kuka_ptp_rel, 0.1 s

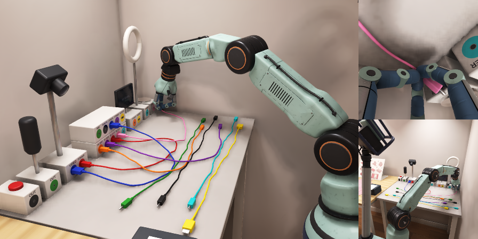R joints 30 38 53 6 56 -33, 639 -355 28, 31 -20 -93, 95 7 30, 0, tips 0 -6 133, 6 2 144, -7 2 144. Torso joints 51. Base. Camera 149 843 446, 30 -89 -35, -95 -32 -2

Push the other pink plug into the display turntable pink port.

PTP_REL {A1 0.18, A2 -0.65, A3 1.24, A4 0.17, A5 -0.58, A6 -0.30}
GRIP(7.0)
SET_index({index_x 6.3, index_y 0.7, index_z 5.4})
SET_middle({middle_x -6.4, middle_y -0.3, middle_z 5.9})
